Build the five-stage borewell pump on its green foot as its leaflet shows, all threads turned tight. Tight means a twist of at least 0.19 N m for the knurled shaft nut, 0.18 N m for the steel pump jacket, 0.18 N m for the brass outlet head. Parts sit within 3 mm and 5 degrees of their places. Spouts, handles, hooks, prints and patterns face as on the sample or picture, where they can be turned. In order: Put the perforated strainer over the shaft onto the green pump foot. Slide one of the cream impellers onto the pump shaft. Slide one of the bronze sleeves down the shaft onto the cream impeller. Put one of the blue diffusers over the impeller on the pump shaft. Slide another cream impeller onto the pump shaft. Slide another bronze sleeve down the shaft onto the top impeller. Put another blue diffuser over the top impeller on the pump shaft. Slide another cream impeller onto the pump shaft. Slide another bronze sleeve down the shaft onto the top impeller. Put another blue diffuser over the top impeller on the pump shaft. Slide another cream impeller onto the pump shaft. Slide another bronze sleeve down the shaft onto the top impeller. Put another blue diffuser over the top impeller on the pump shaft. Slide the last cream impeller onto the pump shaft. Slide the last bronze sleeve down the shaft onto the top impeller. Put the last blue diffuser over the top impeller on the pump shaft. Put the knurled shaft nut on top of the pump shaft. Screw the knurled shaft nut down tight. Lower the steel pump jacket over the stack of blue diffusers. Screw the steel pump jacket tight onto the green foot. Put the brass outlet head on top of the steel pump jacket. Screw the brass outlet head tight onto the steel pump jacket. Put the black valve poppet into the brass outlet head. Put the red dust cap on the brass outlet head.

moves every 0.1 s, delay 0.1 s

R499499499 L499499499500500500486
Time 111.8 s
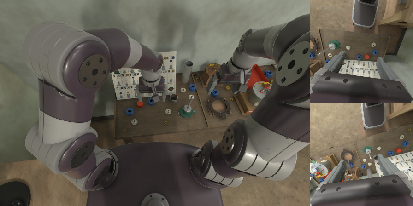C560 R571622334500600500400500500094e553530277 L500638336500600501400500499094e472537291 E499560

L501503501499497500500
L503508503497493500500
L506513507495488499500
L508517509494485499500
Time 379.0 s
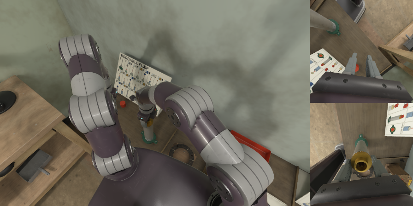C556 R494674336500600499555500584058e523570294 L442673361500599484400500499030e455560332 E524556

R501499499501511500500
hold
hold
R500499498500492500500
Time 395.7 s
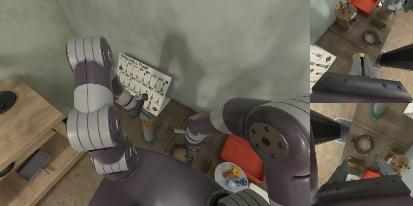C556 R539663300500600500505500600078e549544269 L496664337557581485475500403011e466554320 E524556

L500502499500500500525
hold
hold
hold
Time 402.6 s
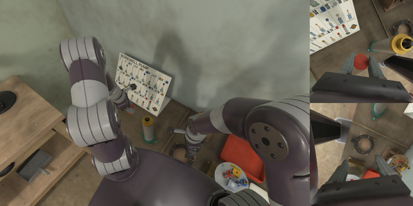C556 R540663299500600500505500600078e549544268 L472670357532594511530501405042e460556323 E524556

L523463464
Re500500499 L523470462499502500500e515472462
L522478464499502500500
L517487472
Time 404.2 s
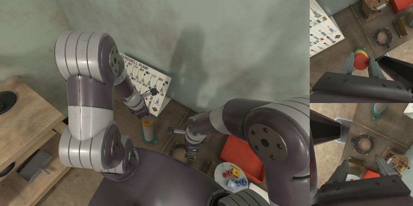C556 R539664299500600500505500600078e549545268 L496659338532594509527500404042e474542303 E524556

L500511499
L500509499
L500509499
L500509499
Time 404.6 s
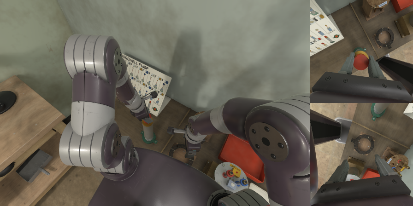C556 R540663299500600500505500600078e549544268 L496663339533594509527500404042e475545307 E524556

L500509499
L500511499
L500514499
L500514499
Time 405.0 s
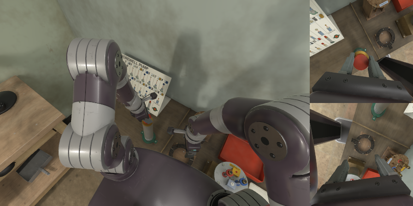C555 R539663300500600500505500600078e549544270 L496665340533594510527501404042e474547309 E524556

L500514499
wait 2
R499499502 L500510499
L500506499
L500502499
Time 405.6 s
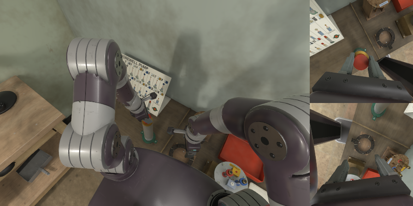C555 R539663300500600500505500600078e549544270 L496665340534594510527501404042e474547309 E524556

L500498499
hold
hold
hold
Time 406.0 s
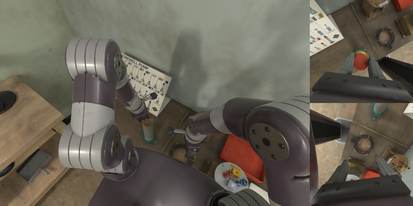C556 R539663299500600500505500600078e549544268 L496664339533594509527500404042e474547307 E524556

L500497499
hold
hold
L500497499500500501521
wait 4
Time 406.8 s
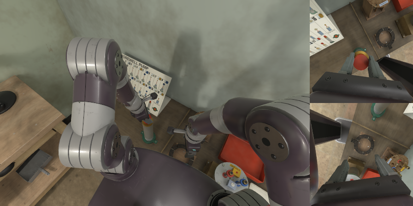C556 R539663299500600500505500600078e549544268 L496665339533594509527500404042e475547307 E524556

hold
L500500498
L500495499
L499488499
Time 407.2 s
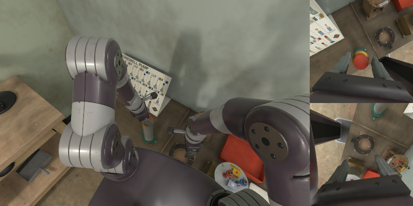C556 R539663299500600500505500600078e549544269 L496664339533594509527500404063e475546307 E524556

L492480500
L483476500500500499532
L470479501
L460484502
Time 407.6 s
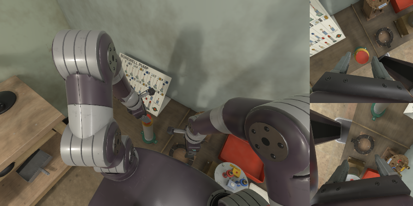C556 R539663299500600500505500600078e549544268 L492656339533594510527500404065e472540303 E524556

L460488503
L464490502
L474493501
L484495500
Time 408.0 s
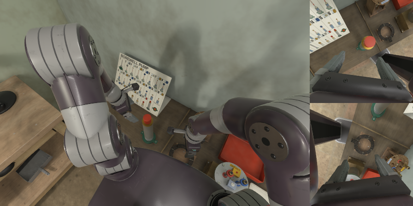C556 R540663299500600500505500600078e549544268 L476650340534594510527500404094e466537300 E524556

L492497500
hold
hold
hold
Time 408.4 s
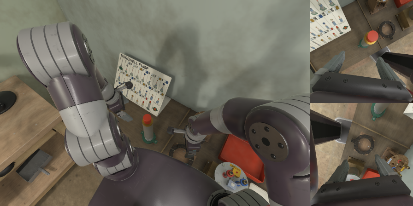C556 R539663299500600500505500600078e549544268 L471649340533594509527500404094e464537300 E524556

hold
hold
hold
hold
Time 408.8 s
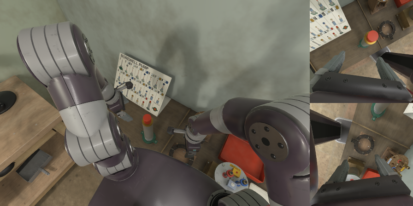C556 R539663299500600500505500600078e549544268 L471649340533594509527500404094e464537300 E524556

hold
hold
hold
hold
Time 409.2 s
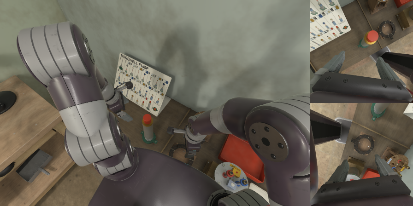C556 R539663299500600500505500600078e549544268 L471649340533594509527500404094e464537300 E524556

done
